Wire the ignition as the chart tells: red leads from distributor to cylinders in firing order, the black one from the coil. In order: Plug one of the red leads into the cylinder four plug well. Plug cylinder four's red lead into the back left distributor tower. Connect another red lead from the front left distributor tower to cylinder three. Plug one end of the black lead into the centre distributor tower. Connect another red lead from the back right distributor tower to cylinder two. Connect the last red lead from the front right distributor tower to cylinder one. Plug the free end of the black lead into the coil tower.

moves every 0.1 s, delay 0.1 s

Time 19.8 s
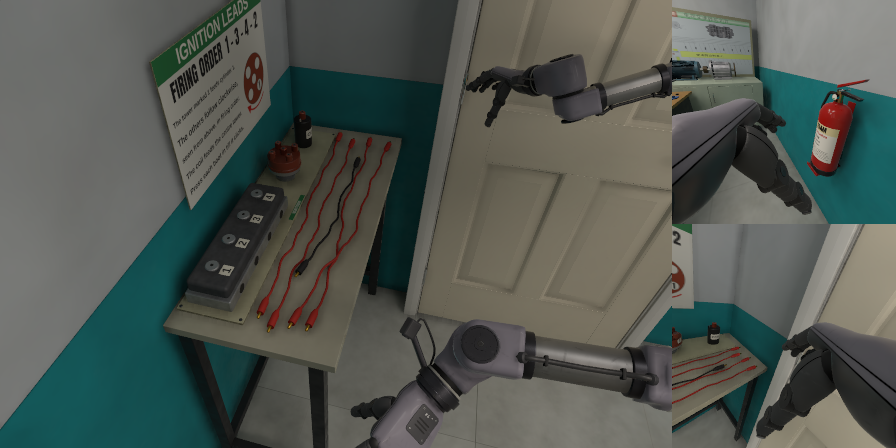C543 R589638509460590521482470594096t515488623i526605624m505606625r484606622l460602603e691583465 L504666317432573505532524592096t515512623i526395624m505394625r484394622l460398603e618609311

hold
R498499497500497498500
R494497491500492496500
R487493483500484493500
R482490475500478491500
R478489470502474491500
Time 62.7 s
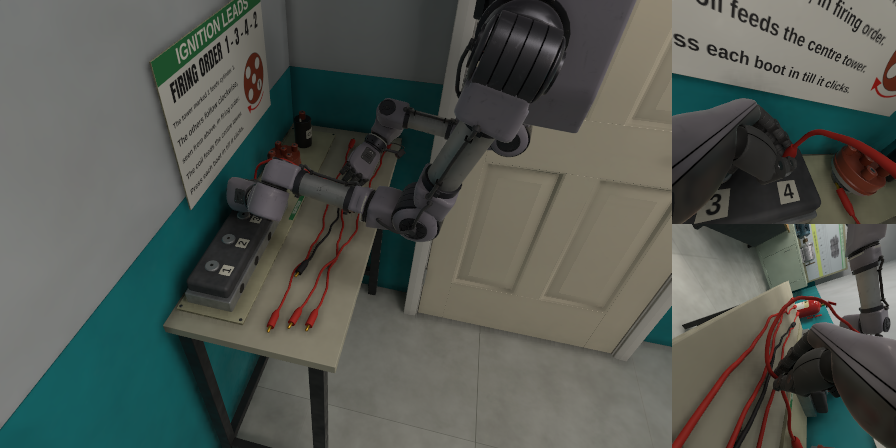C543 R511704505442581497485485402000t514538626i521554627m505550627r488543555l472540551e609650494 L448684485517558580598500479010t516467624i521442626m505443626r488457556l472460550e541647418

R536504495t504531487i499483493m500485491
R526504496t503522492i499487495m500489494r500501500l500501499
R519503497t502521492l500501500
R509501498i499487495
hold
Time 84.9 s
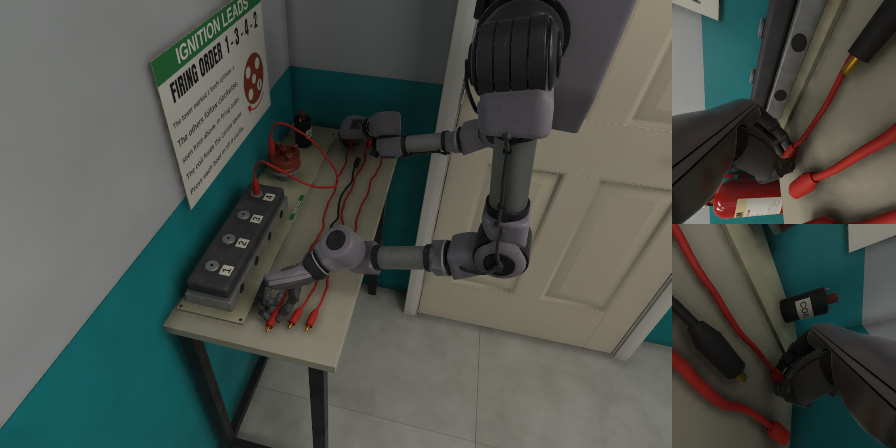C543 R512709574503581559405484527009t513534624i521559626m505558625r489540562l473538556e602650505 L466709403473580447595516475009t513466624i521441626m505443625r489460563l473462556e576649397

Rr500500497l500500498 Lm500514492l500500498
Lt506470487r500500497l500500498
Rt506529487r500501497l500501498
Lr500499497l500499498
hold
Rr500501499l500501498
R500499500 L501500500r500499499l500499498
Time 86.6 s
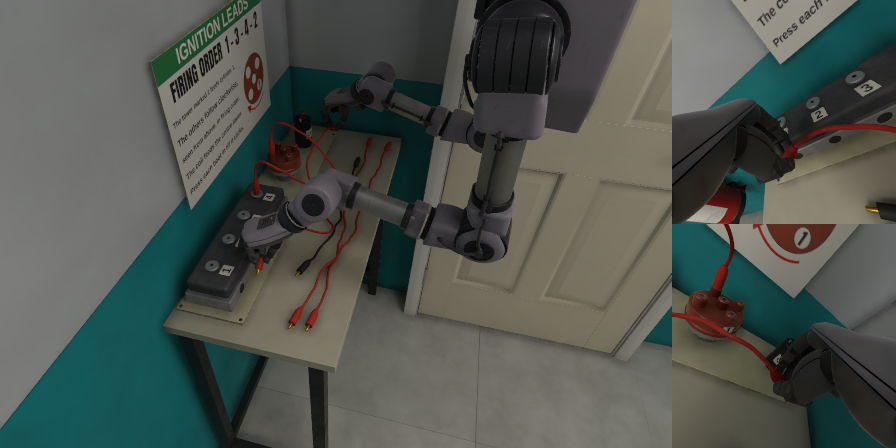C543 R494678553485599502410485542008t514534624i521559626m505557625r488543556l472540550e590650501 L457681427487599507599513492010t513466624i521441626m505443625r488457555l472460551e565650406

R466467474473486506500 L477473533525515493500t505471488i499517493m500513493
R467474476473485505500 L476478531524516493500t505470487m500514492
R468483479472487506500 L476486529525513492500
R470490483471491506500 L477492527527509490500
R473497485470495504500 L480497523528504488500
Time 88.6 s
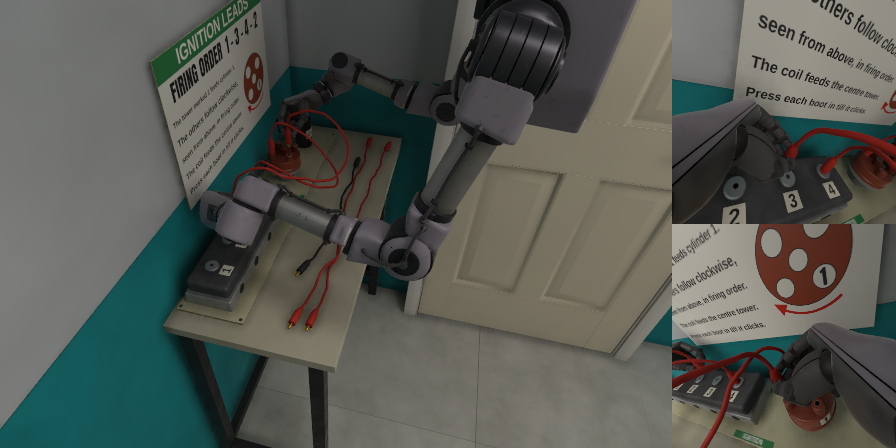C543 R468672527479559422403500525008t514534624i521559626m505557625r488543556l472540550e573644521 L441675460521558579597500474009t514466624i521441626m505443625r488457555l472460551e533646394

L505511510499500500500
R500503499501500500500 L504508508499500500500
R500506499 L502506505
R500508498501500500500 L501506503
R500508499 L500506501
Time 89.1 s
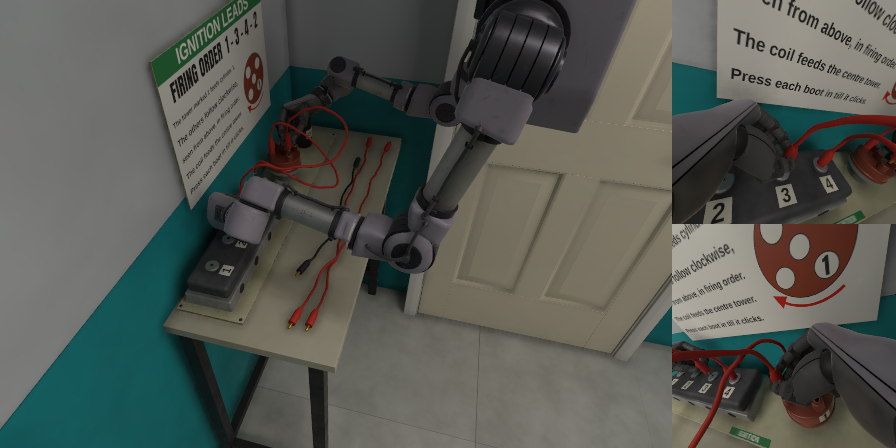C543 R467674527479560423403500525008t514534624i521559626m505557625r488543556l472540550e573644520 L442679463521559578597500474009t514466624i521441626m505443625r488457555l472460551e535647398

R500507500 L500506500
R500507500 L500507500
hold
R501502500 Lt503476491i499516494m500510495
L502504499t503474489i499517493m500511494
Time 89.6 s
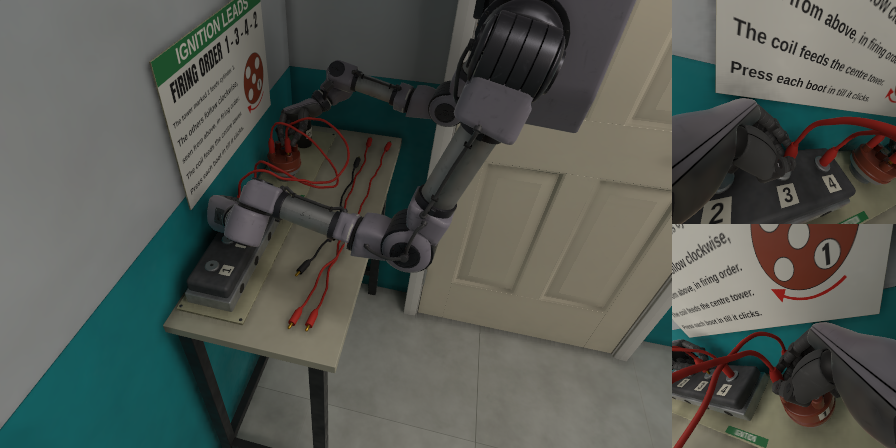C543 R467677526479560423403499525008t515534624i521559626m505556625r488543556l472540550e573644520 L442681463521559578597500474009t515466624i522440626m505443624r488457555l472460551e535647398

Lt503471487i498519492m500513493
hold
Lt503471488
hold
hold
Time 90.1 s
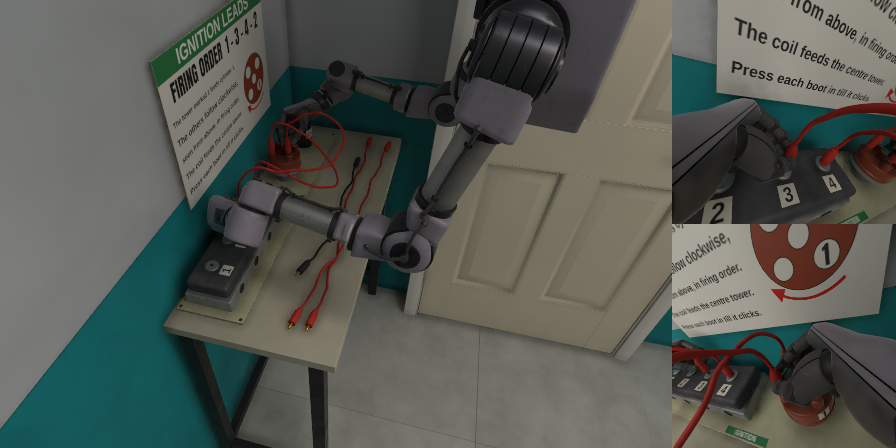C543 R467677527479560423403499525008t515534624i521559626m505556625r488543556l472540550e573644520 L442681463521559578597500474009t514466624i522441626m505443624r488457555l472460551e534647398

L502502500
L501500500
L501498501
Rt504529487i499482492 L500496501
Lt504478492i499515494m500511495
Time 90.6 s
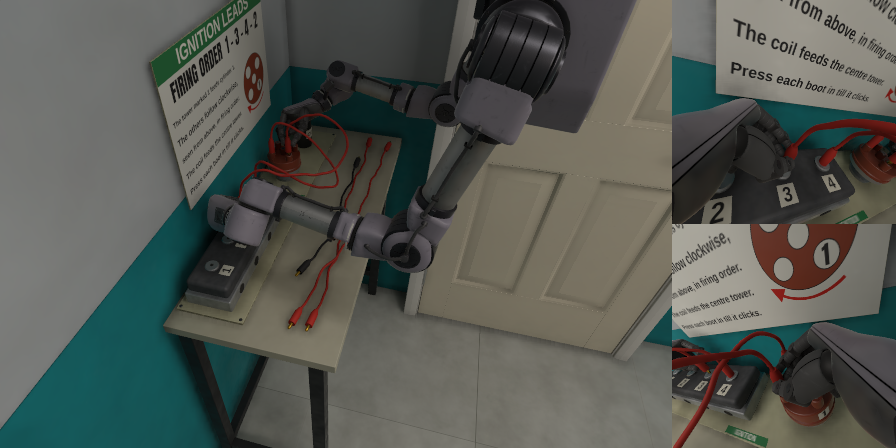C543 R467677527479560423403499526008t514534624i521559626m505556625r488543556l472540550e573644520 L442681463521559578597500474009t512466624i521442625m505443625r488457555l472460551e535647399

Lt505480493i499513495m500510495
Lt506480493
hold
hold
hold
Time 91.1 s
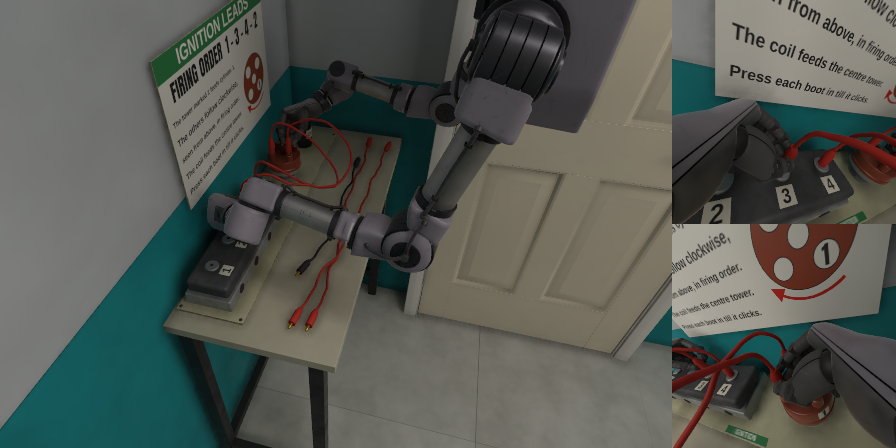C543 R467677527479560423403499525008t514534624i521559625m505557625r488543556l472540550e573644520 L442680464521559578597500474009t512466624i521442625m505443625r488457555l472460551e534647399

hold
hold
hold
L501499500498500500500
L501499500496500500500
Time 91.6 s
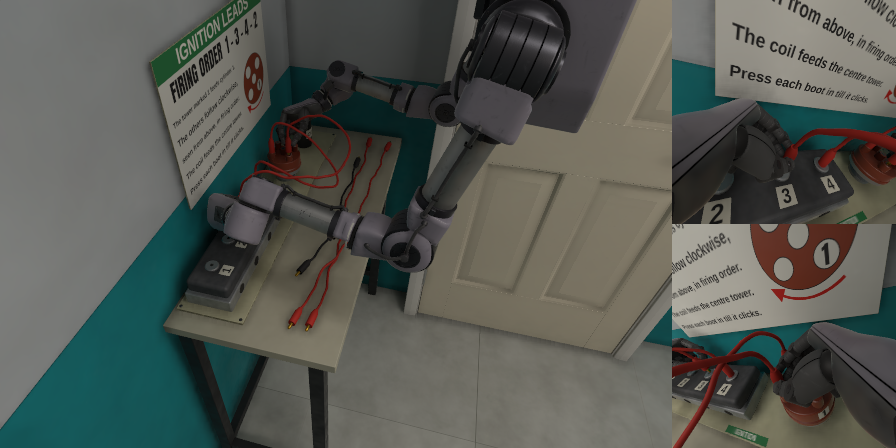C543 R467677527479560423403499525008t513534624i521559625m505557625r488543556l472540550e573644520 L442680463521560577597500474009t512466624i521442625m505443625r488457555l472460551e535647399

L500501500
L500503500
R500501499t506529488 L500504499
L500504500
hold
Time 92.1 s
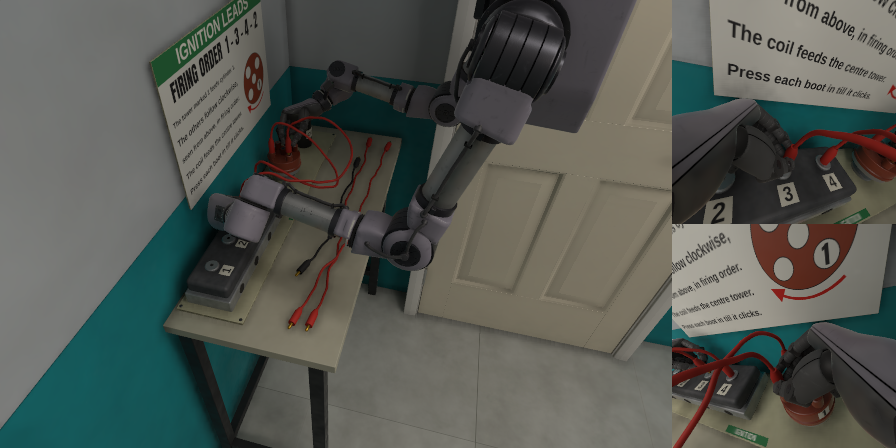C543 R467677526479560423403499525008t514534624i521559625m505556625r488543556l472540550e573644520 L442681463521562576597499474009t513466624i521442625m505443625r488457555l472460551e535647400

L501503500t506476491i499515494m500510495
Lt505473489i499516493m500511494
Lt506470487i499517492m500513493
hold
hold
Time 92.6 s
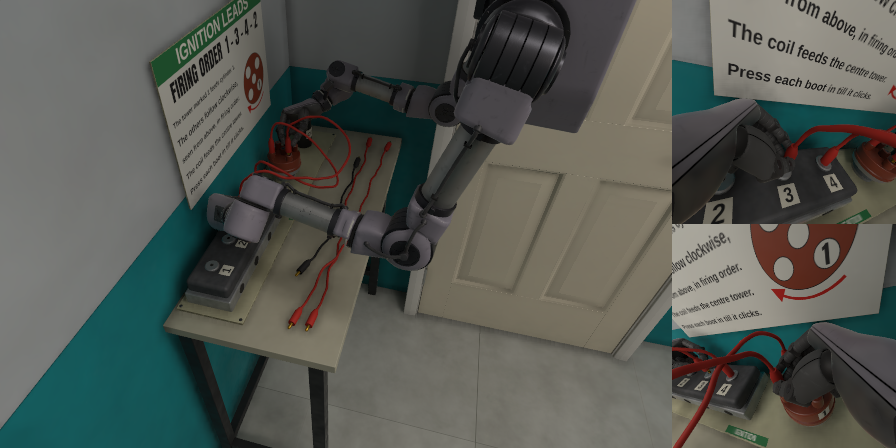C543 R467677526479560423403499525008t514534624i521559625m505556625r488543556l472540550e573644520 L442681463521561576597499474009t514466624i521442625m505444625r488457555l472460551e535647400

hold
L501501500
L501499500
L501497500
L500496500t505478492i499514495m500510495
Lt504479492i499513495m500509495
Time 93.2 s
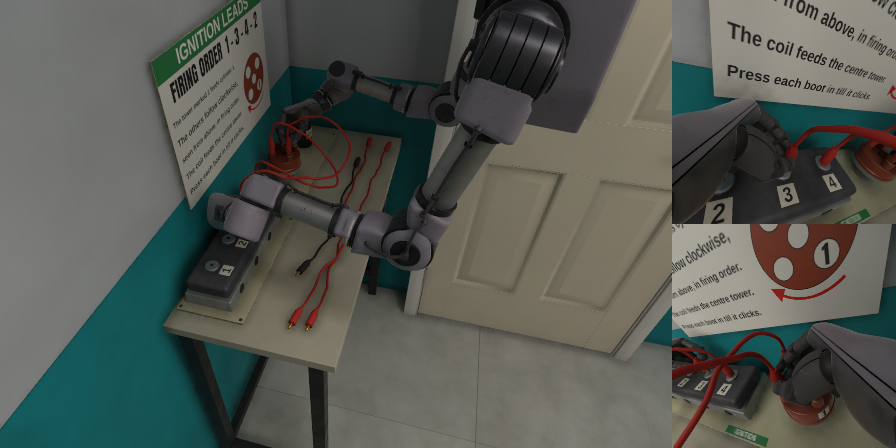C543 R467677527479560423403499525008t514534624i521558625m505556625r488543556l472540550e573644520 L442680463521562576597499474009t513466624i521441625m505443625r488457555l472460551e535647400

hold
Lt504479493
hold
hold
L501500499
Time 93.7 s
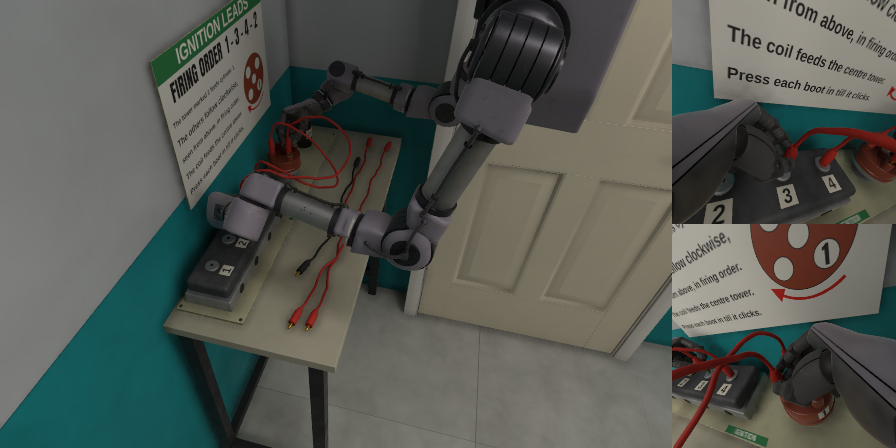C543 R467677527479560423403499525008t514534624i521558625m505556625r488543556l472540550e573644520 L442680463521562576597499474009t513466624i521441625m505443625r488457555l472460551e535647400

hold
L502502499
L501504499
L501505499
L500504500
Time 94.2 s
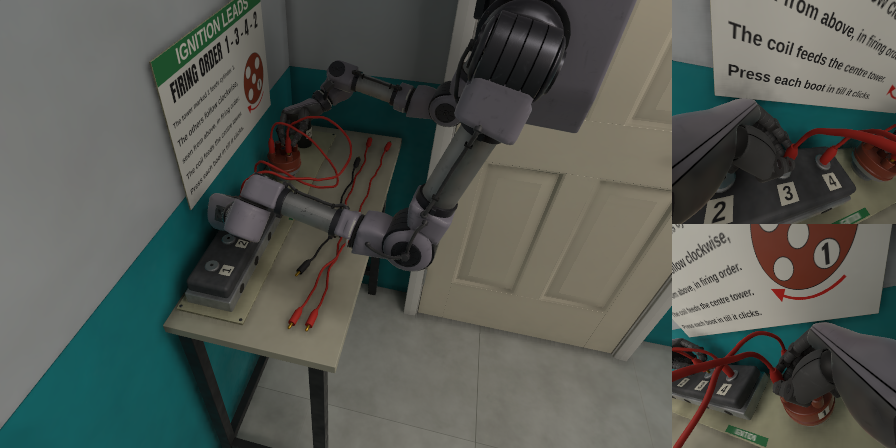C543 R467677526479560423403499525008t514534624i521558625m505556625r488543556l472540550e573644520 L442681463521562576597499474009t513466624i521441625m505443625r488457555l472460551e535647399

L500503500
Lt505477491i499514495
Lt505474490i499515494m500511495
L501503500t505472488i499517493m500512494
Lt505471487i499518492m500513493
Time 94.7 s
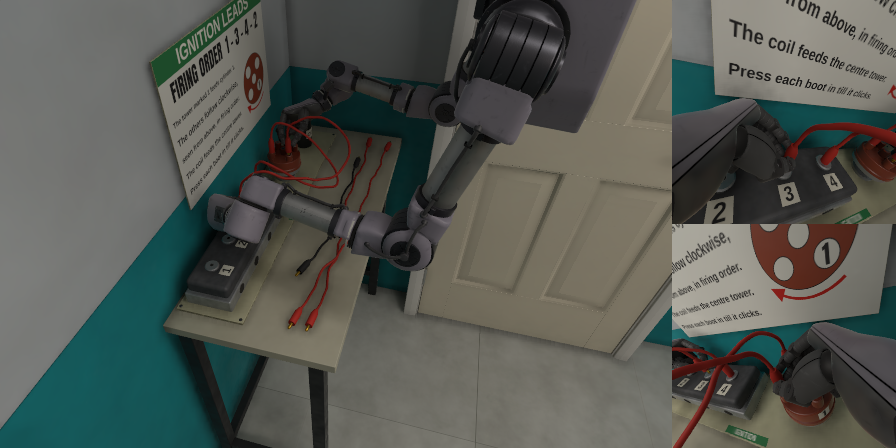C543 R467677526479560423403499525008t514534624i521558625m505556625r488543556l472540550e573644520 L442681463521561576597499474009t514466624i521441625m505444625r488457555l472460551e535647399

hold
hold
hold
hold
L501501500
L501500500
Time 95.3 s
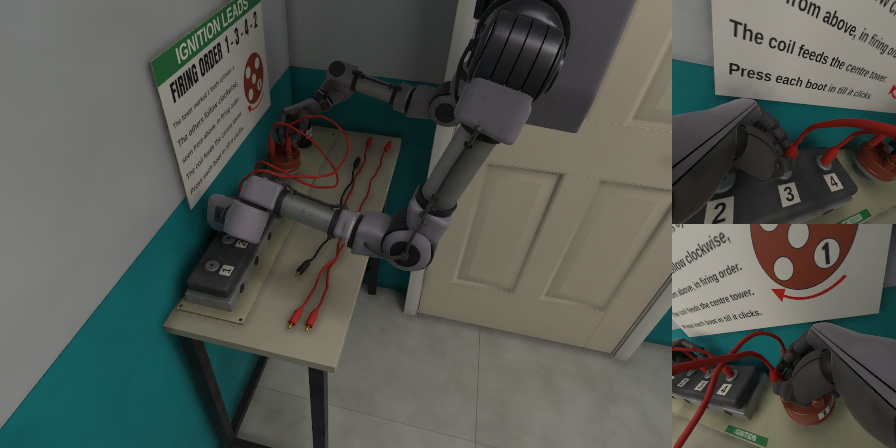C543 R467677526479560423403499525008t514534624i521559625m505556625r488543556l472540550e573644520 L442681463521561576597499474009t514466624i521441625m505444625r488457555l472460551e535647399

L501498500
L500497500t505474490i499516494m500511494
Lt504480493i499513495m500509495
L500499500
hold
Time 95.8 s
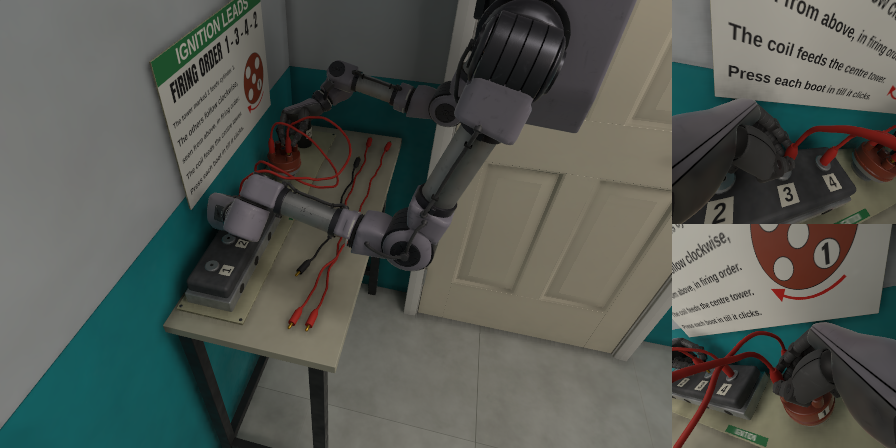C543 R467677527479560423403499525008t514534624i521558625m505556625r488543556l472540550e573644520 L442680463521562576597499474009t513466624i521441625m505443625r488457555l472460551e535647399

hold
L500500500497500501500
L500499500495500501500
L500501501496500500500
L500504500
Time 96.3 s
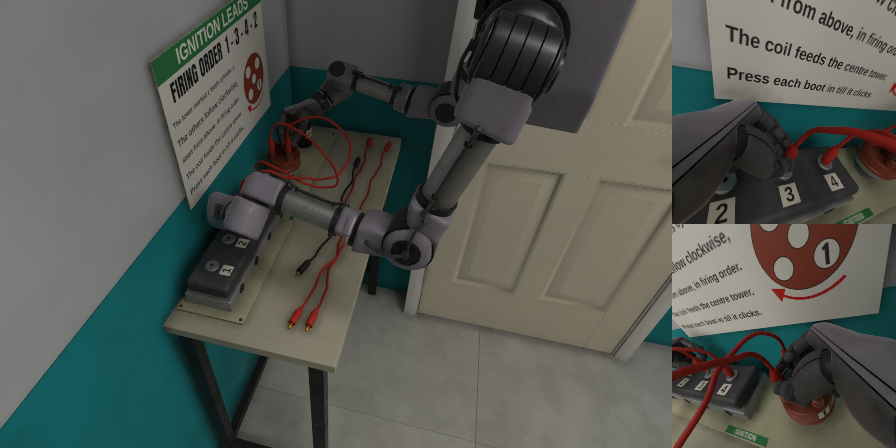C543 R467677526479560423403499525008t514534624i521558625m505556625r488543556l472540550e573644520 L442680463520564574597499474009t513466624i521441625m505443625r488457555l472460551e535647401

L500505500
L500504500
hold
L501502500
Lt504476491i499515494m500509495
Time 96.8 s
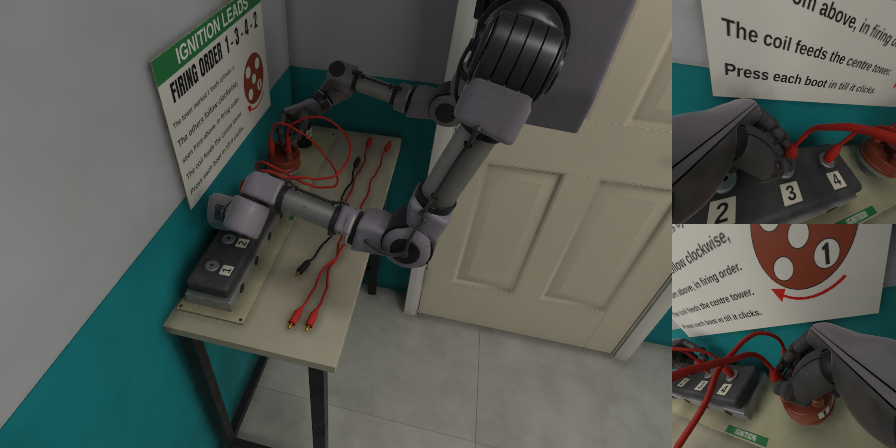C543 R467677526479560423403499525008t514534624i521558625m505556625r488543556l472540550e573644520 L442682463520565573597498474009t514466624i521441625m505444624r488457555l472460551e535647401

Lt504473489i499516493m500511494
Lt505470488i499518493m500512494
hold
hold
R502503499 L502504500m500513493
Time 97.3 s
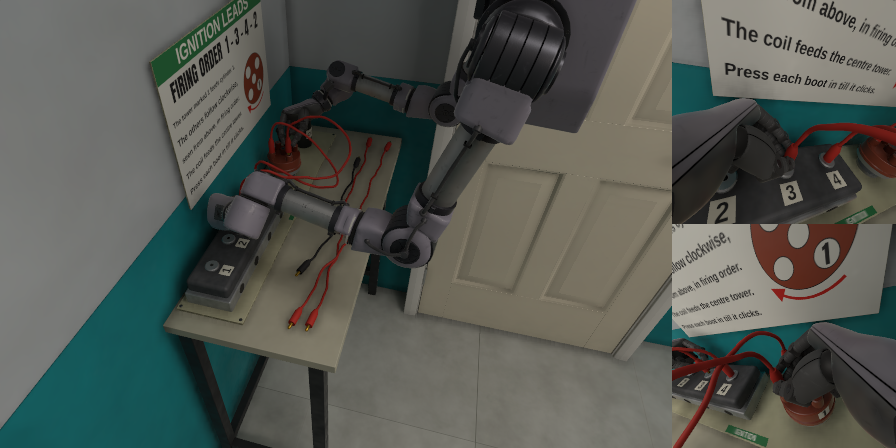C543 R467677526479560423403499525008t514534624i521558625m505556625r488543556l472540550e573644520 L442682463520565573597499474008t513465624i521441626m505443625r488457555l472460551e535647401

R503506498 L504506500
R504508497 L505508499
R504508497 L504508499
R504508498 L504509499
R505509498 L506510499
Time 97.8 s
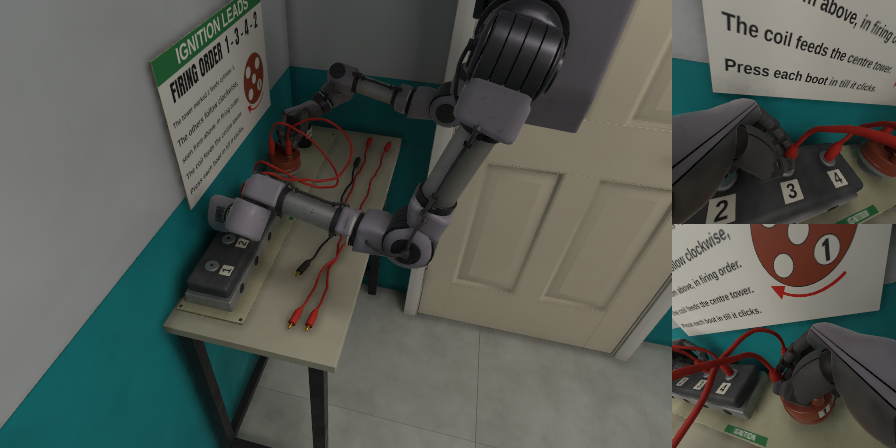C543 R467678526479560423403499526008t514534624i521558625m505557625r488543556l472540550e574644520 L442683463520565573597499475008t513466624i521441626m505444624r488457555l472460551e535647401

R506510497 L507511498
R507511497 L507512498
R507512496 L508512498
R507512496 L508511498
hold
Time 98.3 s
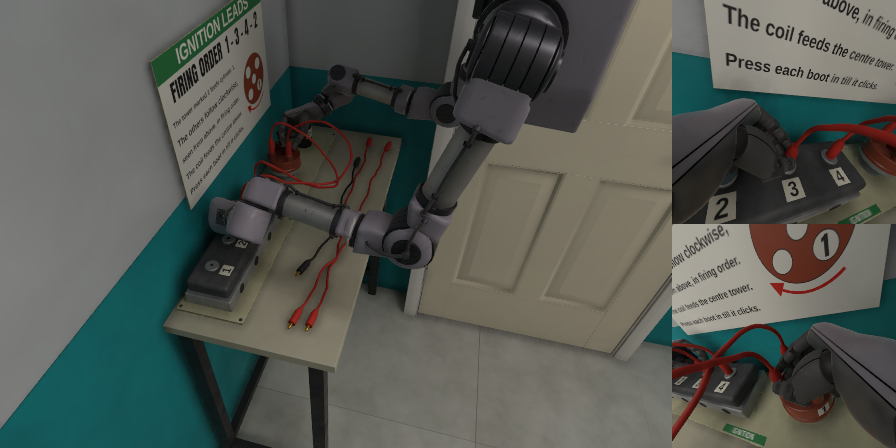C543 R467680526478560423403498526008t514534624i521559625m505557625r488543556l472540550e574645520 L442685463519565573597500475008t514465624i521441626m505443624r488457555l472460551e536647401

hold
R506508497500500499500t503524490i499487495m500489494 L507508499499500500500t503477491i499515494m500510495
R504505499t501510497i500495498m500496498 L505505499500500500500t501491497i500506498m500504498
R502503499500500499500t500499500i500499500m500501500 L503503499500500500500t500501500i500499500m500499500
R500501500i500499500 L501502500
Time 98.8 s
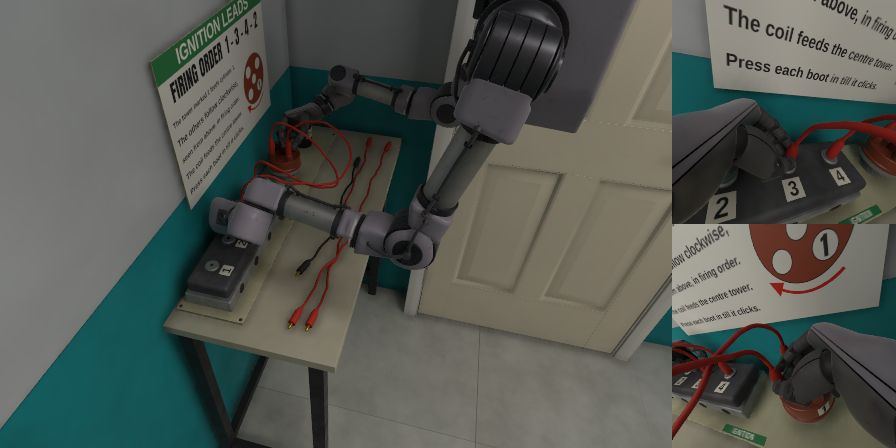C543 R468680526478560423403498526009t515535624i522561626m505558625r488543556l472540550e574645520 L442685463519565574597501475009t514465624i522440626m505443625r488457555l472460551e536647400

R500500500500500500500t500499500i500500499 L500500500t500501500m500499500
R499498502t500499500i500500499m500501500 L499498499t500501500i500500499m500499500
R502492509t500497500i500502500m500503500 L498494494t500503500i500499500m500497500
R506483518501500500500t500493500i501505500m500507500r500499502l500499502 L497489487t500506500i501495499m500493500r500501503l500501502
R518472523505500499500t500493500i501507500m500509500r500499505l500499504 L497483479t500507500i501492500m500491501r500502506l500501504
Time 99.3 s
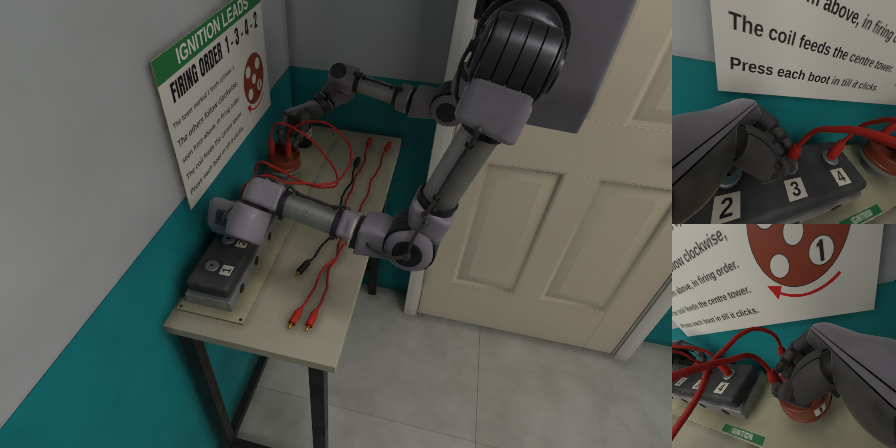C543 R469677530478560423403498526018t515530624i522564626m505562625r488542556l472540551e575644523 L441682460519565574597501475017t514470624i522437626m505439624r488458556l472460551e535647398

R529467524510500499500r500499505l500499505 L499478472499500502500t501505500i501494500r500503507l500501504
R538475521517504499500i500502500r500499506l500499505 L507475468497499504500i500498500r500501506l500501505
R542488519523509498500r500499505l500499504 L516475468495498507500r500500504l500501504
R542503516525513498500r500499504l500499503 L524478470493499511500m500499500r500500503l500501503
R536513514525515499500l500499502 L526482474491499514500
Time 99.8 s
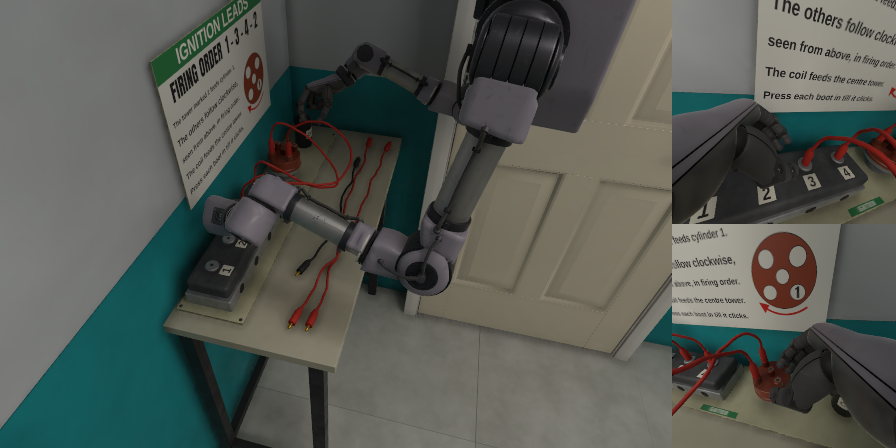C543 R487668542473581449407491535028t515525624i522568625m505568625r489540565l473538558e593648522 L446671445510572569597509476028t515475624i522432625m505432625r489460565l473462558e543647382

R533520515525517498500 L525484478490499517500l500500501
R532525514525517496500l500500501 L524487481490500518500
R530527512526515494500 L523490483490500518500
R528528511527512492500 L522492484489499518500
R526529509528508489500 L523493484489498517500
